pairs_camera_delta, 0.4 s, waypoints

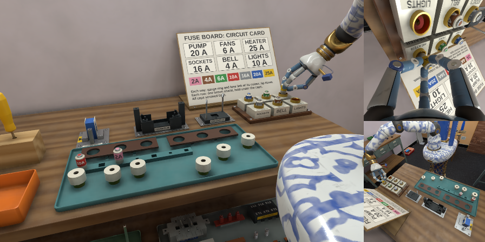R 405 -134 922, -58 64 51, -76 -64 -7, 17, tips 0 -12 146, 16 9 146, -17 9 146. Base. Camera 371, -4 -90 -43

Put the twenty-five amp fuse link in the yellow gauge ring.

position x=+1 y=+9 z=+5 rotation rx=+0.0 ry=+0.0 rz=+0.0 grip=-15 thumb thumb_x=-1 thumb_y=+0 thumb_z=+0 index index_x=-8 index_y=-1 index_z=-3 middle middle_x=+9 middle_y=-1 middle_z=-3 | base forward=+0 left=+0 turn_left=+0.0
